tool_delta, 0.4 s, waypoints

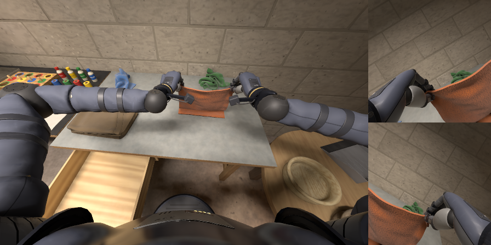R 210 330 441, -13 77 62, 5 -62 78, 0, tips 16 44 124, 20 52 126, 4 46 125, -12 47 122, -28 50 110. L -16 348 473, 25 78 58, -10 62 -78, 0, tips 14 -41 125, 22 -52 126, 2 -50 125, -13 -47 122, -28 -49 109. Base. Head 0 53. Camera 1365, 0 80 61, 100 0 0

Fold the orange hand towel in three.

R501451503495500501501t504531483i498480490m501491495l500500500 L501545504506500499501t506465481i496521490m503510494l500500500 B500500500 E500500
